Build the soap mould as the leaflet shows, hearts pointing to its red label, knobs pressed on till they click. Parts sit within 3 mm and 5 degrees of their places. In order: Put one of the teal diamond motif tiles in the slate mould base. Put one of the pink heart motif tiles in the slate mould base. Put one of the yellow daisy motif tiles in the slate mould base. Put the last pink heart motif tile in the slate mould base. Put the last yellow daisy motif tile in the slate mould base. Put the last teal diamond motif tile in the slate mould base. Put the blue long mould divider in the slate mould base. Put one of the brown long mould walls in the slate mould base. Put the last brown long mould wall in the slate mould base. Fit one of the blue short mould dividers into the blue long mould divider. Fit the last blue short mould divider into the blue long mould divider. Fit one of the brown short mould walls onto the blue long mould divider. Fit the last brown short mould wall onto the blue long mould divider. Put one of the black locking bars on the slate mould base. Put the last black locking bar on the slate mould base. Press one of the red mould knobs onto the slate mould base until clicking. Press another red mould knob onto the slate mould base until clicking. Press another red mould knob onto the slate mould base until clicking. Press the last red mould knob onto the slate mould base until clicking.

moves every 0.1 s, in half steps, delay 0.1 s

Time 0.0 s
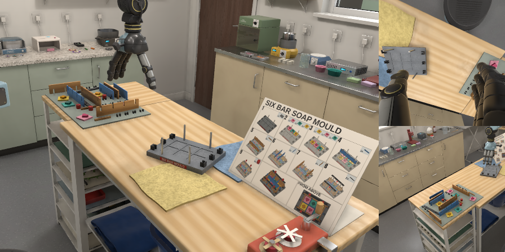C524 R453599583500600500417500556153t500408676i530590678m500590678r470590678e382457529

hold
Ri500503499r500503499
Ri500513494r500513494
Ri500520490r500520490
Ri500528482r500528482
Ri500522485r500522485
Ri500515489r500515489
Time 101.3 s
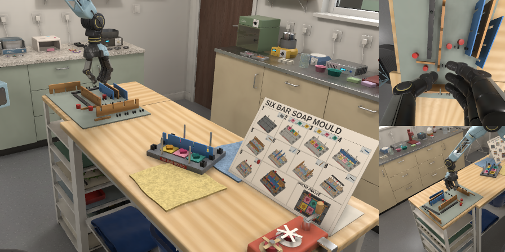C524 R393631686503600502576496565016t500479676i530518678m500518678r470519678e350483611

R437550568
R458560544502502499500
R482554521502502499500
R493538509
R500518500
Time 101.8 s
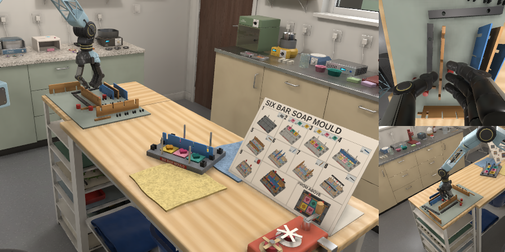C524 R381644699503600502578497562016t500479676i530518678m500518678r470519678e343495623

hold
hold
hold
R500520500t500498500i500502500m500502500r500502500
R500538500502500499500t500495500i500506500m500506500r500505500
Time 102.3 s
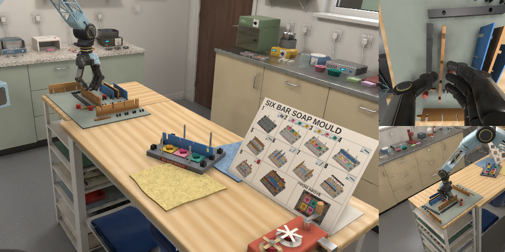C524 R381646699503600503578496562016t500479676i530518678m500518678r470519678e344496623

R502540499t500494500r500505500
R502528499
R499514498
hold
R500500500
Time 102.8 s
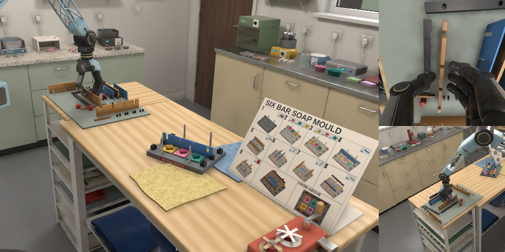C524 R381654699503600503578496562028t500473676i530524678m500524678r470524678e345501626

hold
hold
hold
Rt500503500i500497500m500496500r500497500
Rt500505500i500495500m500494500r500495500
hold
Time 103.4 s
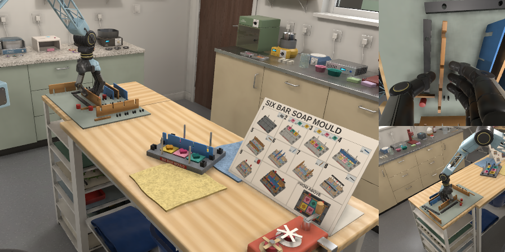C524 R381654699503600503578496562027t500473676i530524678m500524678r470524678e345501626

Rt500505500i500495500m500494500r500495500
Rt500505500i500495500m500494500r500495500
Ri500495500m500494500r500495500
Rt500504500i500495500m500494500r500495500
Rt500504500i500495500m500494500r500495500
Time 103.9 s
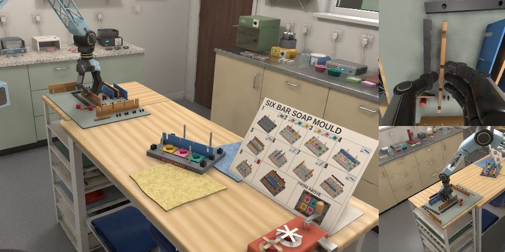C524 R381654699503600503578496562011t500480676i530516678m500515678r470516678e345501626

Rt500504500i500495500m500494500r500495500
Rt500499500i500495500m500499499r500495500
Rt500499500i500495500r500495500
Rt500503499i500499500m500496499r500499500
Rt500511496i500498498m500493498r500498498
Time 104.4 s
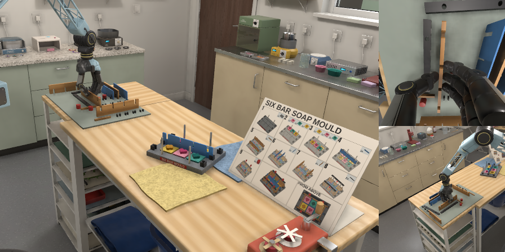C524 R381654699503600503578496562007t500481676i530510678m500511678r470510678e345501626

Rt500517493i500495497m500491497r500495497
R500492500t500517493i500494497m500491496r500494497
R500478500i500493497m500490496r500493497
R500460500
R500446500t500514494e484470484
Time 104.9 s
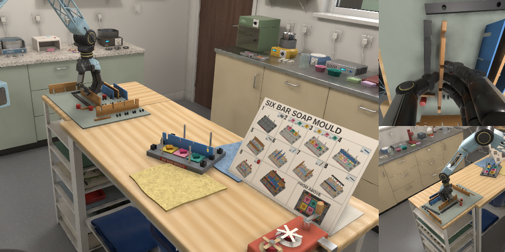C524 R381652699503600503578496562003t500484675i530510678m500510678r470510678e344500625

R500442500
R500450500
R502466499
hold
hold
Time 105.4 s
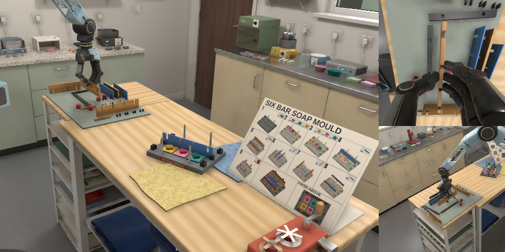C524 R381639699503600504578495562003t500484675i530510678m500510678r470510678e342492621

hold
hold
hold
R504472494
R513446483
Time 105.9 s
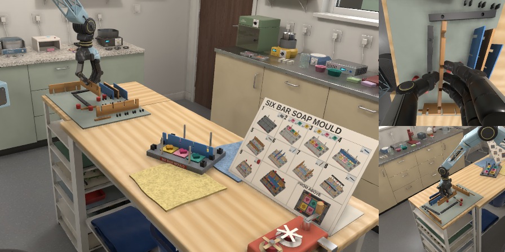C524 R381639699503600503578496562003t500484675i530510678m500510678r470510678e342492621

R532432459500498500500
R551440434500496500500
R570456414500494500500m500489495
R578474401500494500500
R580490396497494499500
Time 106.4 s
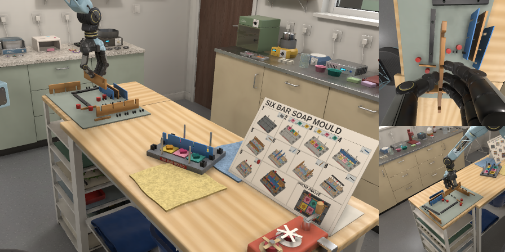C524 R393625684504600504576495565003t500484675i530510678m500510678r470510678e346480609

R580496396497494499500
R578498397500492500500
R580498396500492500500
R582500395498494501500
R580500396497494499500
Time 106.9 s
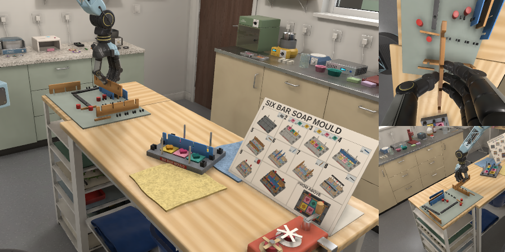C524 R415624656504600504572494570003t500484675i530510678m500510678r470510678e359472595

R580500396499494498500
R580498396500494500500
R580498396500494500500
R580500396499492498500
R580500396499492498500
